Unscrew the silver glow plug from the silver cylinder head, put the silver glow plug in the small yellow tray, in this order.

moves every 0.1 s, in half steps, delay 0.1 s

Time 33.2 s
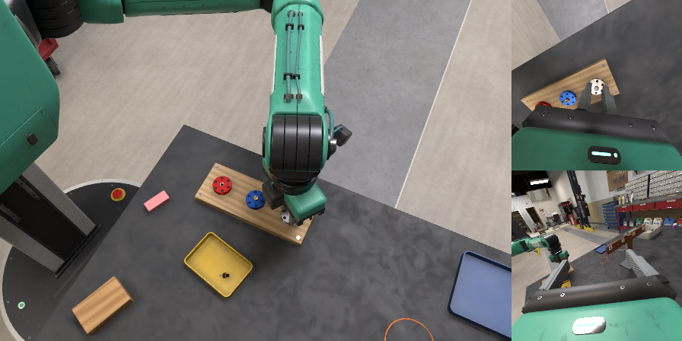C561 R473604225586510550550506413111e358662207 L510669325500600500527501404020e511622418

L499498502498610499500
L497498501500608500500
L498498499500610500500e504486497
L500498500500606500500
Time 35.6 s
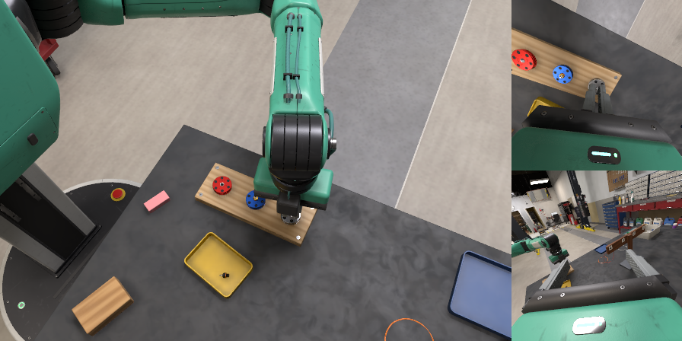C561 R473604225586510550550506413111e358662207 L510669325500600501599500486007e510625418

L498498499499392502500
L498498499499390502500
L498498499500390500500
L498498499498390499500
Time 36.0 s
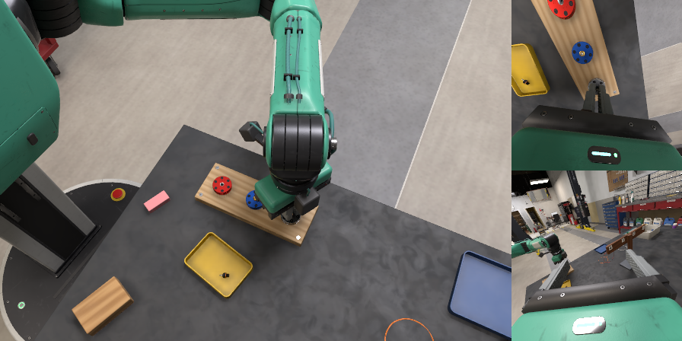C561 R473604225586510550550506413111e358662207 L510669325500600501570500571007e510627417

L498498499498390499500e498510499
L498498499500390500500
L498498499500392500500
L497498501498390499500e498508499
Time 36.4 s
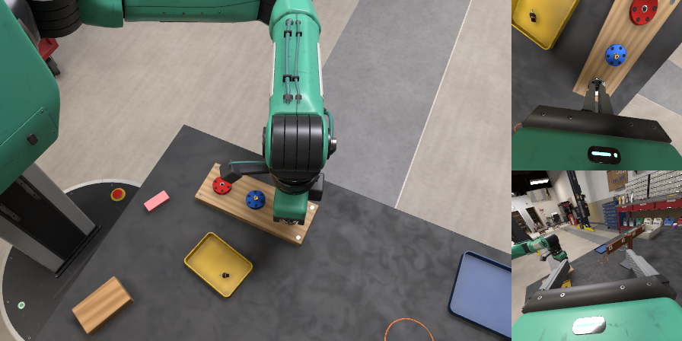C561 R473604225586510550550506413111e358662207 L510669325500600501495499600007e509629417

L497498501498390499500
L499498502499390502500
L499498502499396502500
L497498501500420500500
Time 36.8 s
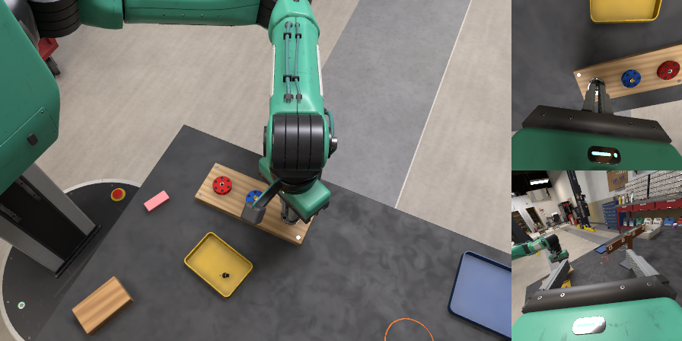C561 R473604225586510550550506413111e358662207 L510669325499600500423499564007e509632417

L497498501501450498500
L497498501500476500500
hold
hold
